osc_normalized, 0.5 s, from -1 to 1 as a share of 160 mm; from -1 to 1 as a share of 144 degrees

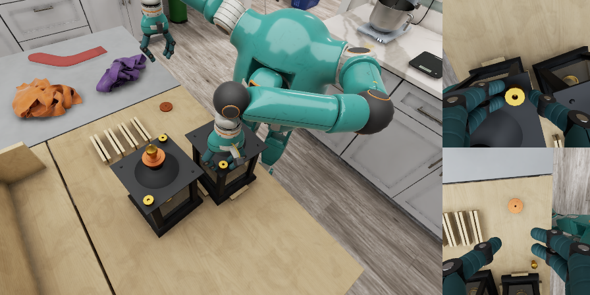R 271 -376 268, 0 0 -100, -93 37 0, 37, tips 0 -28 146, 12 26 147, -12 27 147. L 510 46 222, 0 0 -100, 78 -62 0, 30, tips 0 24 146, 12 -23 147, -12 -23 147. Base. Camera 827 197 770, -53 -27 -80, -53 85 7

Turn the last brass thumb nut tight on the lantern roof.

[0.000, 0.000, 0.000, 0.000, 0.000, 0.000, 0.41, 0.000, 0.000, 0.000, 0.000, 0.000, 0.000, 0.000, 0.000, 0.000, 0.003, 0.006, -0.003, 0.000, 0.000, 0.435, 0.51, 0.000, 0.000, 0.000, 0.000, 0.000, 0.000, 0.000, 0.000, 0.000, 0.000, 0.000, 0.000]
